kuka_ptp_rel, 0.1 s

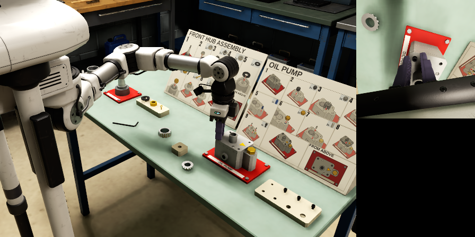R joints -26 92 83 109 86 96 162, 653 -227 96, 0 -1 -100, 91 41 -1, 19. Torso joints 631. Base. Camera -131 -783 717, 62 59 -51, 69 -72 1

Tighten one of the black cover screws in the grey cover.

PTP_REL {A1 -0.07, A2 0.39, A3 0.30, A4 0.06, A5 -0.18, A6 -0.46, A7 -11.06}
GRIP(23.7)
